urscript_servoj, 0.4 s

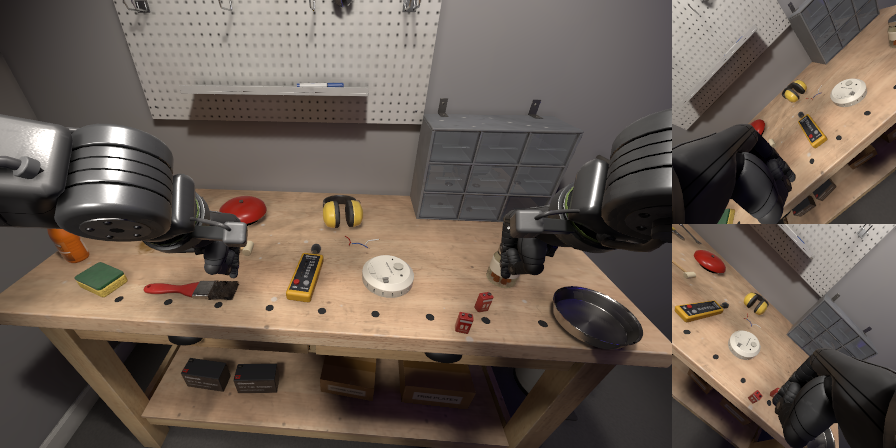R joints -13 135 33 131 -84 53 -110, 433 -192 276, 0 0 -100, 100 0 0, 0, tips 18 38 68, 14 41 105, 5 37 63, -9 34 56, -18 32 51. L joints -19 136 39 134 91 -56 78, 425 168 260, 0 0 -100, -100 0 0, 0, tips 17 -37 68, 14 -41 105, 5 -37 63, -8 -34 55, -18 -32 50. Torso joints 727. Camera 141 7 537, 83 6 -56, 7 -100 0
servoj([-0.2210, 2.3587, 0.5710, 2.2837, -1.4583, 0.9286, -1.9262]) # right
rq_move(255) # right
set_thumb([0.018, 0.038, 0.068]) # right
set_index([0.014, 0.041, 0.105]) # right
set_middle([0.005, 0.037, 0.063]) # right
set_ring([-0.009, 0.034, 0.056]) # right
set_little([-0.018, 0.032, 0.051]) # right
servoj([-0.3243, 2.3718, 0.6819, 2.3348, 1.5968, -0.9713, 1.3657]) # left
rq_move(255) # left
set_thumb([0.017, -0.037, 0.068]) # left
set_index([0.014, -0.041, 0.105]) # left
set_middle([0.005, -0.037, 0.063]) # left
set_ring([-0.008, -0.034, 0.055]) # left
set_little([-0.018, -0.032, 0.050]) # left
set_torso([0.727])

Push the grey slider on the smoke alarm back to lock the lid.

servoj([-0.1458, 2.1676, 0.4533, 2.4068, -1.6683, 0.8655, -1.9657]) # right
set_thumb([0.017, 0.037, 0.068]) # right
set_middle([0.005, 0.037, 0.062]) # right
servoj([-0.1696, 2.0714, 0.4860, 2.4693, 1.4335, -0.8935, 1.1249]) # left
set_middle([0.005, -0.037, 0.062]) # left
